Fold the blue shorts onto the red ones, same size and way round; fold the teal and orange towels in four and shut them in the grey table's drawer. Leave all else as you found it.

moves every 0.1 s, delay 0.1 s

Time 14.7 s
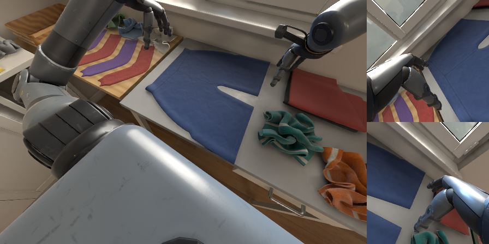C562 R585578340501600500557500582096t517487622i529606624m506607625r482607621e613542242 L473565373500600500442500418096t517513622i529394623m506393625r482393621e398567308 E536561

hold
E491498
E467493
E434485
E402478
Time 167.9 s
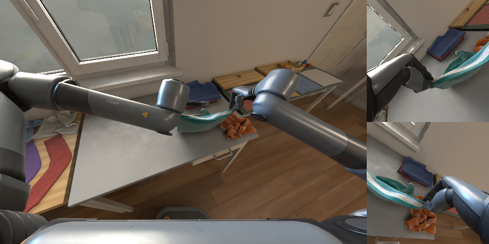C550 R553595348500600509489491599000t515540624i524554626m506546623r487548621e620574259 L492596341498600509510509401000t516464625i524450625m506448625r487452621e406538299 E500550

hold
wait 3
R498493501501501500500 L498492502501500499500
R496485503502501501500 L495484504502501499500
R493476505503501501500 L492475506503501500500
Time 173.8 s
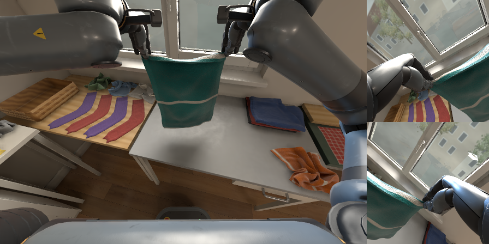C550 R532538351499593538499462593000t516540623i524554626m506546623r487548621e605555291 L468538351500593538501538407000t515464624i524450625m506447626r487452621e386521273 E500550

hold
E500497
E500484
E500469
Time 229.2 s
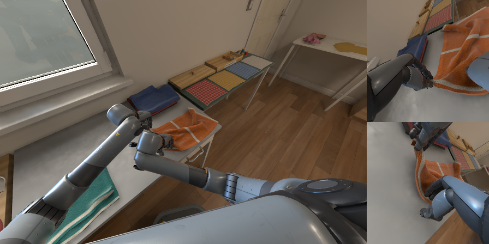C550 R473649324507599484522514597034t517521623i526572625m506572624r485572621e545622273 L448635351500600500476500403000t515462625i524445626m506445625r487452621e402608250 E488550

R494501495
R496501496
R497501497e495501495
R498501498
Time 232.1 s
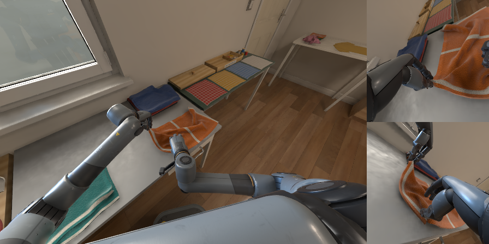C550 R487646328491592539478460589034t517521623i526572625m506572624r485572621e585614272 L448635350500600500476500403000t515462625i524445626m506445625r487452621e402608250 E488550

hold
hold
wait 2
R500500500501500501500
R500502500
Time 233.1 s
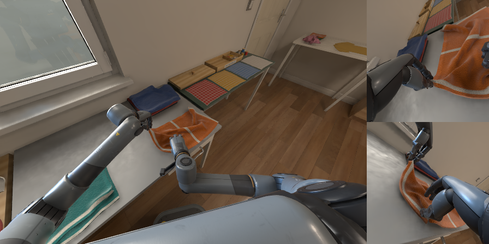C550 R486647328490591540479459588034t517521623i526572625m506572624r485572621e586614271 L448635351500600500476500403000t515462625i524445626m506445625r487452621e402608250 E488550

R500501500
R500501500
hold
R500501500
hold
R500501500
Rt500499501
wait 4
R499502500
R498502498499500499500t500498500
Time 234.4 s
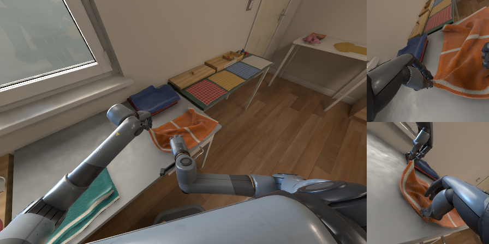C550 R486647328490591540479459589033t517522624i526572625m506572624r485572621e585614271 L448635351500600500476500403000t515462625i524445626m506445625r487452621e402608250 E488550

R496501496
R494501495
R493501494t501497500
R491501493t501496500
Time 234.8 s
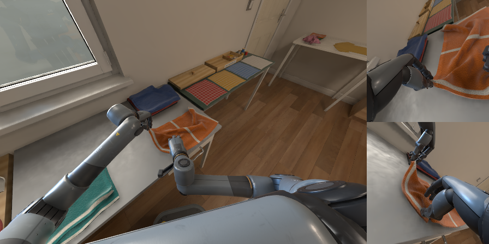C550 R485648326491592539478460589033t516523624i526572625m506572624r485572621e584615271 L448635350500600500476500403000t515462625i524445626m506445625r487452621e402608250 E488550

R490501492
R490501491
R490501491
R490501491
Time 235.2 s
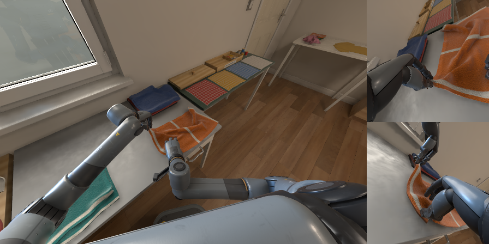C550 R481648323491592539478460589034t517522623i526572625m506572624r485572621e580617270 L448635351500600500476500403000t515462625i524445626m506445625r487452621e402608250 E488550

R490501491
R490501491t501497501
R491501492
R491501492
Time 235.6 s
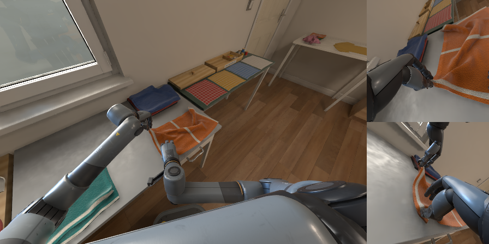C550 R476648319491592539478460589034t517522623i526572625m506572624r485572621e576619269 L448635351500600500476500403000t515462625i524445626m506445625r487452621e402608250 E488550

R492502493
R494501494
R495501495t501496500
R496501497
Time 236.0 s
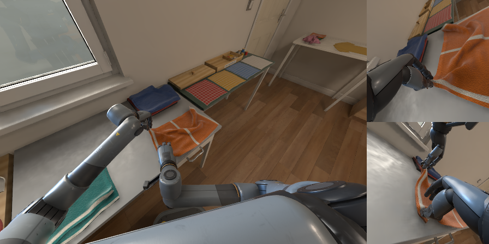C550 R473648316491592539478460589034t517522624i526572625m506572624r485572621e573621268 L448635351500600500476500403000t515462625i524445626m506445625r487452621e402608250 E488550

R497501498
hold
hold
hold
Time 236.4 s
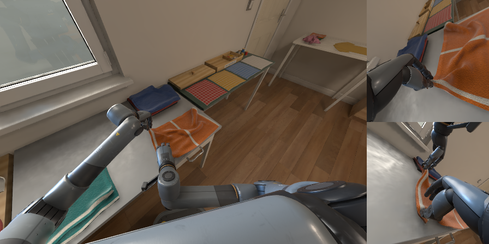C550 R472648316491592539478460589035t517521623i526572625m506572624r485572621e572621267 L448635351500600500476500403000t515462625i524445626m506445625r487452621e402608250 E488550

hold
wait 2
Rt500498501
Ri500499500r500499500
R501498500t500502500i500498500r500495500
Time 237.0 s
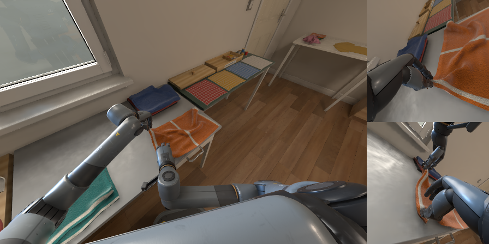C550 R472648316491592539478460589035t517521624i526572625m506572624r485572621e572621267 L448635351500600500476500403000t515462625i524445626m506445625r487452621e402608250 E488550

R501495500499501500500t500501500i500499500r500497500
R501492499497503500500m500499501r500501500
R501489499494505499500
R501490499492507499500m500499500
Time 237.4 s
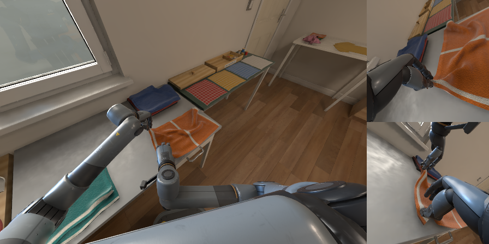C550 R473645315492593536481463591033t517522624i526571625m506572625r485570621e571622266 L448635350500600500476500403000t515462625i524445626m506445625r487452621e402608250 E488550

R501493499492508500500
R503495500492508500500
R504496500491508500500
R504497500491509499500
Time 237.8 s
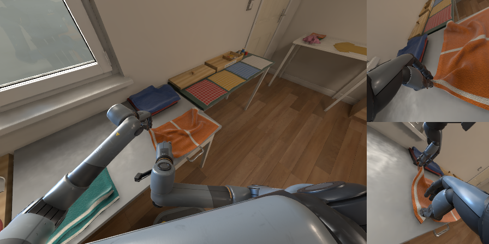C550 R474642315496597525492475597033t517522624i526571625m506571624r485572621e565624264 L448635351500600500476500403000t515462625i524445626m506445625r487452621e402608250 E488550

R504497501492509499500
R504497501492508500500e487501499
R505498501492508500500
R506498502492508499500
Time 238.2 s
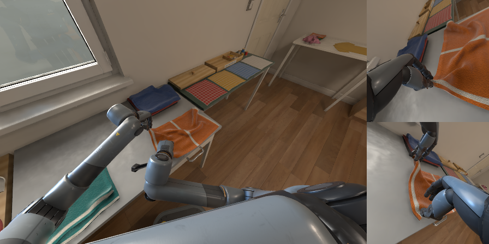C550 R476641314499599512505488599033t517522624i526571625m506571624r485572621e559625262 L448635351500600500476500403000t515462625i524445626m506445625r487452621e402608250 E488550

R505499501492507499500
R504499501494506500500
R504500501496505500500
hold
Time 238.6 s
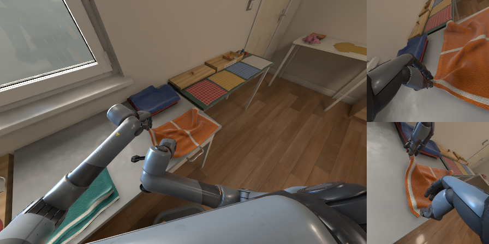C550 R478641315500600502515499599033t517522624i526571625m506571624r485572621e554626261 L448635351500600500476500403000t515462625i524445626m506445625r487452621e402608250 E488550

hold
R497500501500502500500
R494501503500504500500
R492503504500506500500
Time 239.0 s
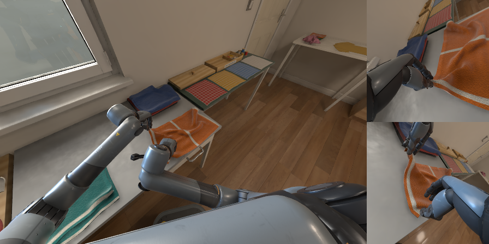C550 R478641315500600500518500598033t517522624i526571625m506571624r485572621e552626260 L448635351499600500476500403000t515462625i524445626m506445625r487452621e402608250 E488550

R490504504499507500500
R492506503499508499500
R495508502500507499500
R498510501501504500500
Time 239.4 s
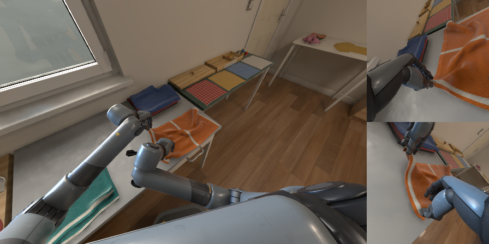C550 R475643317501600499528501596033t517522624i526571625m506571624r485572621e546625261 L448635350500600500476500403000t515462625i524445626m506445625r487452621e402608250 E488550

R500511500
R500509499
R500506500
R500503500
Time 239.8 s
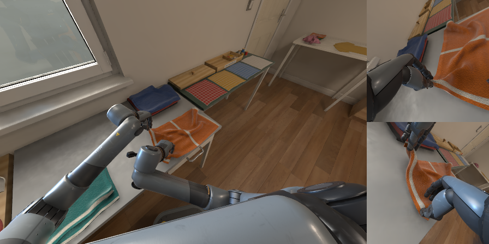C550 R474648317501600500531500595033t517522624i526571625m506571624r485572621e545626260 L448635351500600500476500403000t515462625i524445626m506445625r487452621e402608250 E488550

hold
hold
R500500500
R500502500
R500503500
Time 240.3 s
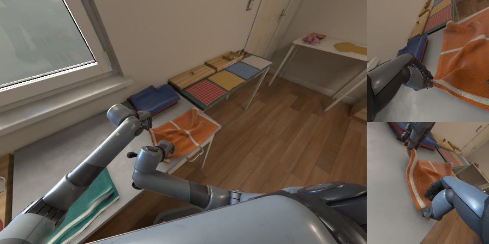C550 R474648317500600500531500595033t517522624i526571625m506571624r485572621e546626260 L448635351500600500476500403000t515462625i524445626m506445625r487452621e402608250 E488550

R501503500
R501503500
R500503500
R500503500
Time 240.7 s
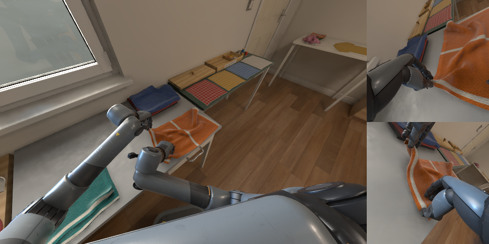C550 R474650317500600500531500595033t517522624i526571625m506571624r485572621e546626259 L448635351500600500476500403000t515462625i524445626m506445625r487452621e402608250 E488550

R500503500
R500503500
R500503500499501500500
L500500500
